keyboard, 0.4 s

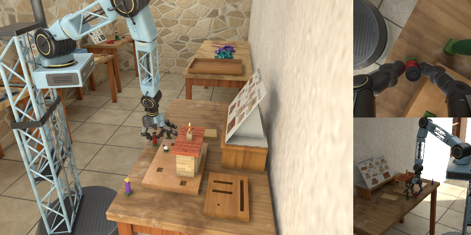R -133 733 1243, -2 95 31, 97 -6 25, 20, tips 0 -23 176, 30 125 157, 0 20 179, -30 125 157. Camera 789, -1 45 90, 100 2 0

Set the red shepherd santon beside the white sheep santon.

> x17 thumb 0 2 -3 index 0 -7 6 middle 0 -13 -5 ring 0 -7 6
